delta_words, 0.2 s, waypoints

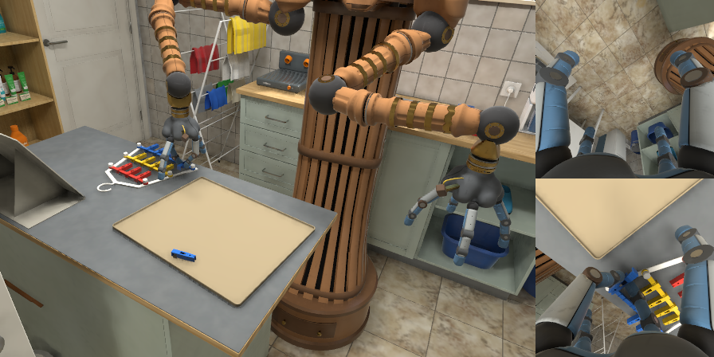R -267 641 1183, 0 100 -1, -89 0 45, 8, tips 0 -14 178, 117 0 176, 0 14 178, -121 0 175. L 502 554 737, 0 100 0, -95 0 32, 195, tips 0 110 179, 110 0 179, 0 -110 179, -110 0 179. Base. Camera 704, 3 50 86, 100 -6 0

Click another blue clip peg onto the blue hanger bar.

R left 24 away 56 tipaway 1 cw 3 close 8t500514491i500500500m500478486r500500500 L right 0 B500500500
